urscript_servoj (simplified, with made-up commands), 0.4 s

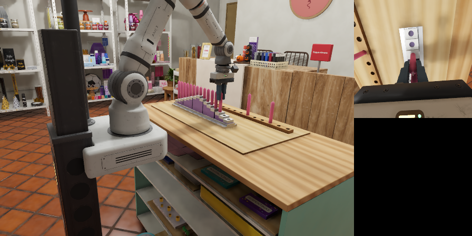R joints -6 24 111 0 45 -84, 542 51 138, 0 0 -100, -100 1 0, 15. Torso joints 536. Base. Camera -245 -820 409, 50 81 -31, 85 -52 1
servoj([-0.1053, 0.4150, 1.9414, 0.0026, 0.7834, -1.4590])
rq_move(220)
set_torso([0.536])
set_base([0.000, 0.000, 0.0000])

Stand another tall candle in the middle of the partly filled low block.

rq_move(176)
set_base([0.000, 0.000, -0.0001])
